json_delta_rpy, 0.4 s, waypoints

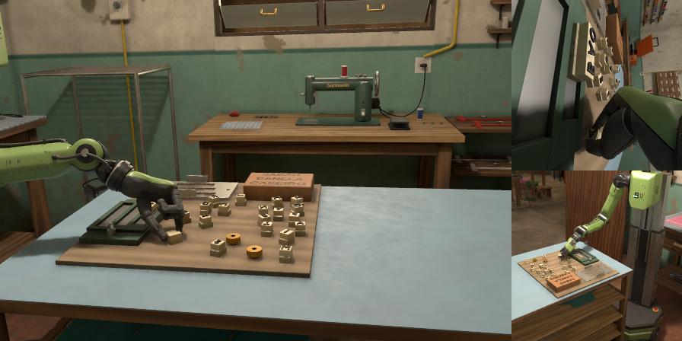R 521 -360 27, 33 -62 -71, 89 46 0, 8, tips 15 29 125, 16 60 126, 6 43 69, -10 41 61. Base. Camera 576 -1283 407, 12 95 -27, 99 -13 -3

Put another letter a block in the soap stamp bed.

{"arm": {"position": {"x": 3.8, "y": -1.1, "z": 19.5}, "rotation": {"roll": 11.2, "pitch": 5.5, "yaw": -15.2}, "grip": 0.00, "thumb": {"thumb_x": 0.8, "thumb_y": 6.3, "thumb_z": -1.2}, "index": {"index_x": 0.5, "index_y": -5.7, "index_z": -1.8}, "middle": {"middle_x": -0.1, "middle_y": -0.1, "middle_z": -0.6}, "ring": {"ring_x": 0.0, "ring_y": 0.0, "ring_z": -0.1}}}
